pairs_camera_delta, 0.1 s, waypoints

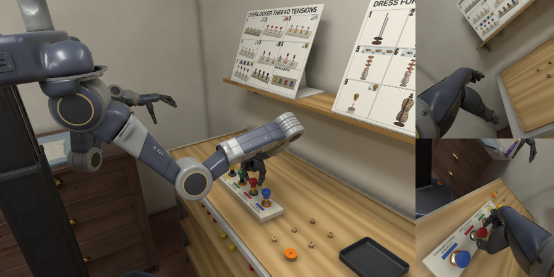R 150 136 898, 8 91 40, -68 -25 69, 21, tips 14 21 124, 15 71 126, 7 44 65, -10 42 58, -22 42 52. L -198 -115 1249, 52 67 53, -74 67 -11, 96, tips 15 12 123, 21 -106 124, 4 -106 125, -13 -107 122, -28 -104 102. Base. Camera 589, -8 -91 -41

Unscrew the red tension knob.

R: position x=-1 y=-1 z=+0 rotation rx=+2.9 ry=+32.8 rz=+14.7 grip=+1 thumb thumb_x=+0 thumb_y=-1 thumb_z=+0 index index_x=+0 index_y=+2 index_z=+0 middle middle_x=-1 middle_y=+0 middle_z=+7 ring ring_x=+0 ring_y=-2 ring_z=+6 little little_x=+1 little_y=-2 little_z=+6 | L: position x=+0 y=+0 z=+0 rotation rx=-0.1 ry=-0.2 rz=+0.4 | base forward=+0 left=+0 turn_left=+0.0
